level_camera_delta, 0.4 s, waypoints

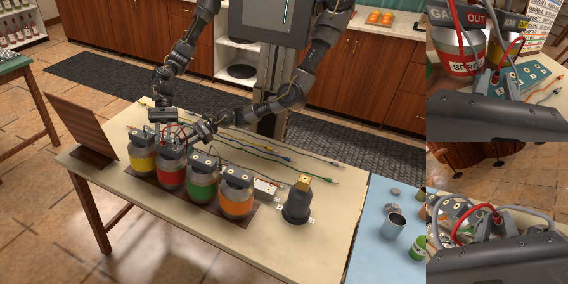R -186 725 908, 4 52 -85, -100 0 -5, 28. L -125 837 1017, -86 32 -40, -42 1 91, 28. Base. Camera 935, 0 63 77, 100 0 0

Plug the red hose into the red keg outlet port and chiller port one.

R498470533499502505501 L536475517499500496500 B500500500
